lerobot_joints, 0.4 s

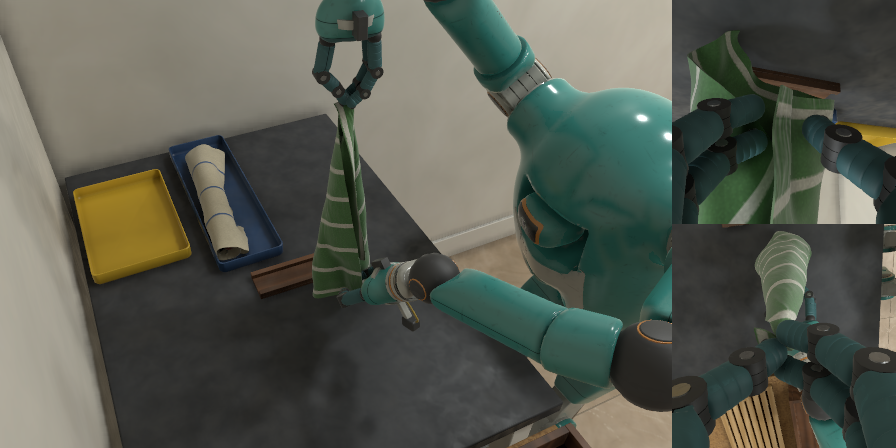R joints 164 41 -111 46 138 -115 -137, 499 -104 485, 0 -1 -100, -100 10 0, 0, tips 0 -7 145, 12 4 147, -12 0 145. L joints 119 57 -95 110 -82 27 90, 502 -59 128, 17 -69 -70, 97 24 0, 21, tips 0 20 145, 12 -19 147, -12 -17 147. Torso joints 407. Base. Camera 833 576 932, -31 -67 -67, -91 42 0
{"right_j1.pos": 164.1, "right_j2.pos": 41.2, "right_j3.pos": -110.6, "right_j4.pos": 46.0, "right_j5.pos": 138.3, "right_j6.pos": -115.2, "right_j7.pos": -136.8, "right_grip.pos": 0, "right_thumb_x.pos": 0.0, "right_thumb_y.pos": -6.8, "right_thumb_z.pos": 144.9, "right_index_x.pos": 11.5, "right_index_y.pos": 3.9, "right_index_z.pos": 146.8, "right_middle_x.pos": -11.5, "right_middle_y.pos": 0.3, "right_middle_z.pos": 145.4, "left_j1.pos": 118.6, "left_j2.pos": 56.8, "left_j3.pos": -94.6, "left_j4.pos": 109.9, "left_j5.pos": -82.2, "left_j6.pos": 26.9, "left_j7.pos": 89.9, "left_grip.pos": 17, "left_thumb_x.pos": 0.0, "left_thumb_y.pos": 19.7, "left_thumb_z.pos": 145.5, "left_index_x.pos": 11.5, "left_index_y.pos": -19.3, "left_index_z.pos": 146.8, "left_middle_x.pos": -11.5, "left_middle_y.pos": -17.4, "left_middle_z.pos": 146.9, "t1.pos": 407.0, "forward.pos": 0.0, "left.pos": 0.0, "turn_left.pos": 0.0}

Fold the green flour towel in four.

{"right_j1.pos": 164.1, "right_j2.pos": 41.2, "right_j3.pos": -110.6, "right_j4.pos": 45.9, "right_j5.pos": 138.3, "right_j6.pos": -115.2, "right_j7.pos": -136.9, "right_grip.pos": 0, "right_thumb_x.pos": 0.0, "right_thumb_y.pos": 0.0, "right_thumb_z.pos": 141.8, "right_index_x.pos": 11.5, "right_index_y.pos": -3.6, "right_index_z.pos": 143.7, "right_middle_x.pos": -11.5, "right_middle_y.pos": -3.1, "right_middle_z.pos": 144.0, "left_j1.pos": 118.6, "left_j2.pos": 56.8, "left_j3.pos": -94.7, "left_j4.pos": 109.9, "left_j5.pos": -82.3, "left_j6.pos": 26.9, "left_j7.pos": 89.9, "left_grip.pos": 4, "left_thumb_x.pos": 0.0, "left_thumb_y.pos": 11.6, "left_thumb_z.pos": 145.5, "left_index_x.pos": 11.5, "left_index_y.pos": -11.4, "left_index_z.pos": 146.8, "left_middle_x.pos": -11.5, "left_middle_y.pos": -7.9, "left_middle_z.pos": 147.0, "t1.pos": 407.0, "forward.pos": 0.1, "left.pos": 0.0, "turn_left.pos": 0.0}
